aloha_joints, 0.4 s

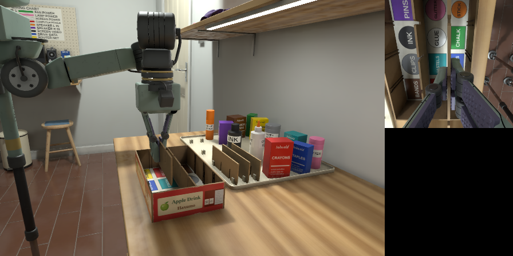R joints -10 100 82 107 77 94 -12, 562 -331 892, -1 0 -100, -100 -7 1, 2. Torso joints 613. Base. Camera 495 -831 1082, 26 93 -26, 96 -27 2
[-0.182, 1.750, 1.425, 1.873, 1.351, 1.649, -0.211, 0.02, 0.613, 0.000, 0.000, 0.000]

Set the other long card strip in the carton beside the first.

[-0.185, 1.733, 1.450, 1.889, 1.374, 1.628, -0.219, 0.00, 0.613, 0.000, 0.000, 0.000]
